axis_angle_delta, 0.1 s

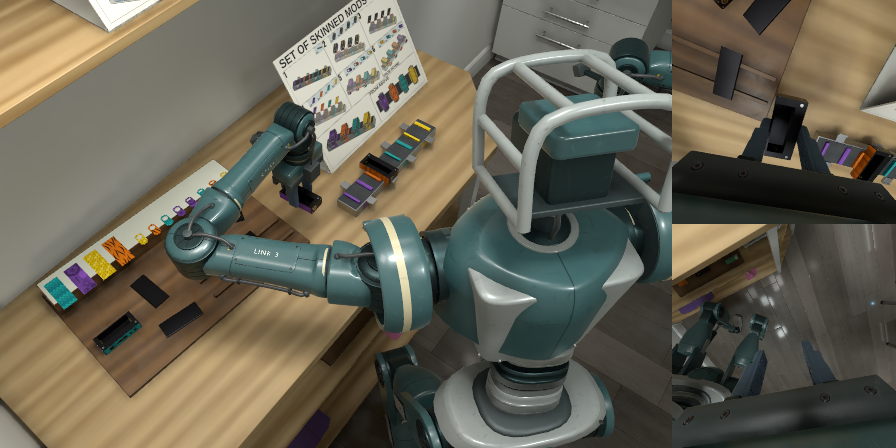R 302 -262 1004, 0 -1 -100, 49 -87 1, 50. L 389 320 906, 0 2 -100, 70 -72 -2, 37. Base. Camera -421 374 1876, 59 -9 -80, -20 -98 -3

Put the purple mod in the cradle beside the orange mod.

right position: 0.0 0.0 0.0; rotation: 0.95 0.32 -0.06 0.1
left position: 1.5 -5.2 0.0; rotation: -0.17 0.02 -0.99 1.4; gripper: 0.0
